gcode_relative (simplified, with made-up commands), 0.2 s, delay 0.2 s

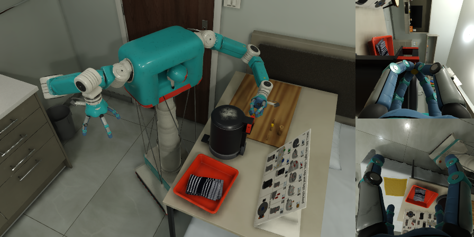R 320 -494 450, 0 0 -100, 0 100 0, 126, tips 0 -73 123, 72 0 123, 0 72 123, -72 0 123. L 511 207 243, 46 -89 -2, 64 32 70, 8, tips 0 10 123, 11 0 123, 0 -11 123, -11 0 123. Base. Camera 1149 -697 1239, -59 40 -70, 59 81 -3

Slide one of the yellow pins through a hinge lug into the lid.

T2 G91 G1 X-0.8 Y-0.5 Z0.0 A0.0 B0.0 C0.0 S0.0
